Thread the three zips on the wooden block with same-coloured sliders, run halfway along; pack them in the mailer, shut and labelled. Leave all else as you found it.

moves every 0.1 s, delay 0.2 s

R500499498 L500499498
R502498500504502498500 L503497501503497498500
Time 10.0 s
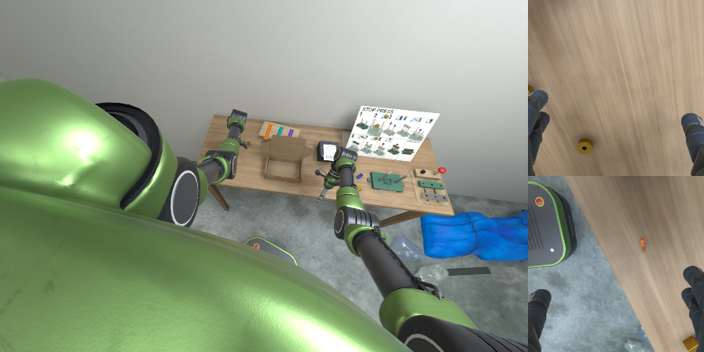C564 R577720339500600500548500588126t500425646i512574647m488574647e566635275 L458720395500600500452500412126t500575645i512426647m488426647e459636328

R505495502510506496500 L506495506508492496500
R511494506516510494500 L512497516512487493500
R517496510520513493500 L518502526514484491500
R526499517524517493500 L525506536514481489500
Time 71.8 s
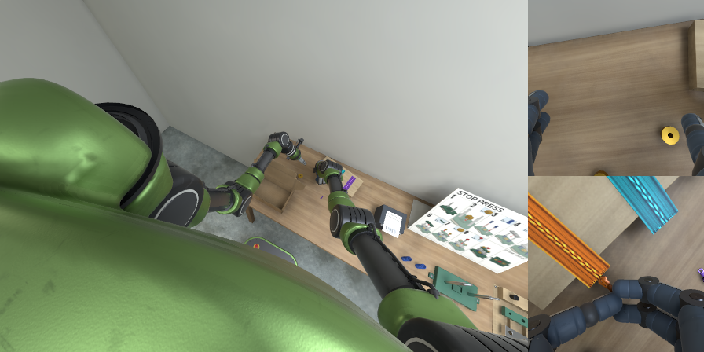C564 R578739362509599492515491401000t500497628i512506632m488504630e562634277 L541713388524587544574513434126t500575645i512426647m488426646e471648301

hold
R500498499
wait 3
R499499498
R499499497
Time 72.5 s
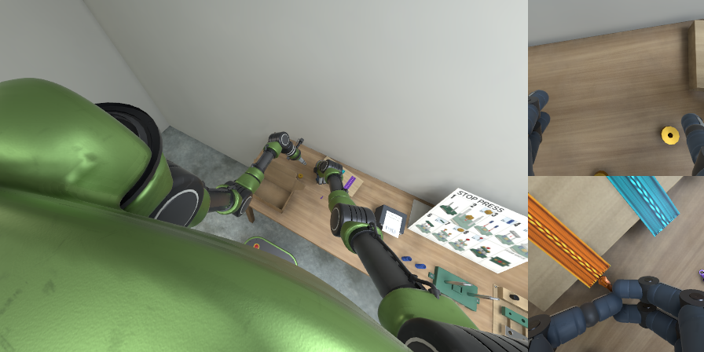C564 R578739362509599492515491402000t500497628i512506632m488504630e562634278 L541713388524587544574513434126t500575645i512426647m488426646e471648301

hold
R500499497
hold
hold
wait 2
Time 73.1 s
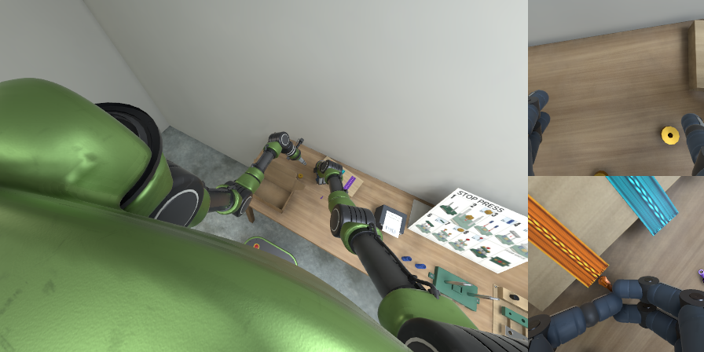C564 R578739362509599492515491402000t500497628i512506632m488504630e562634277 L541713388524587544574513434126t500575645i512426647m488426646e471648301

R500499499
hold
R501498500
hold
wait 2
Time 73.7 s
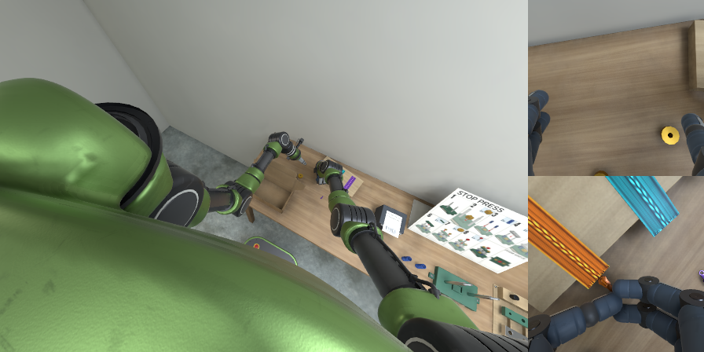C564 R579739362509599492515491402000t500497628i512506632m488504630e562634278 L541713388524587544574513434126t500575645i512426647m488426646e471648301

R500498499
hold
R500498499
R500498499
hold
R500498499
hold
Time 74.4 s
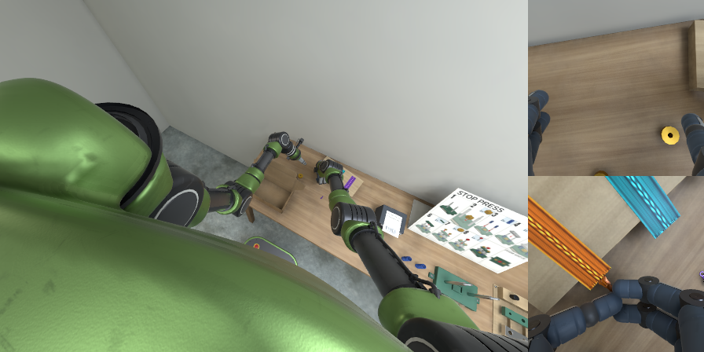C564 R579739362509599492515491402000t500497628i512506632m488504630e563633278 L541713388524587544574513434126t500575645i512426647m488426646e471648301

hold
R500498498
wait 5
R499498498
R498498497
R498498496
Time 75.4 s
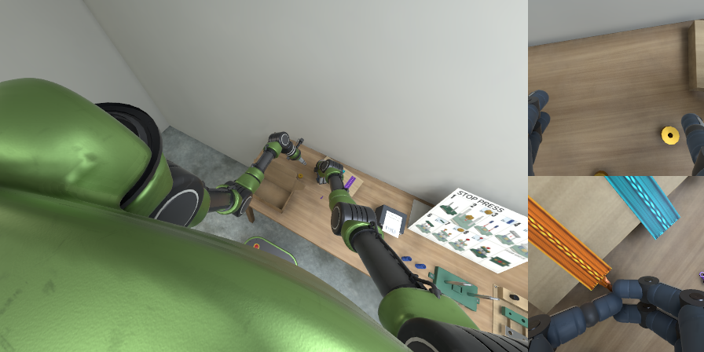C564 R579738362509599492515491402000t500497628i512506632m488504630e563633278 L541713388524587544574513434126t500575645i512426647m488426646e471648301

R498499495
R498498496
hold
hold
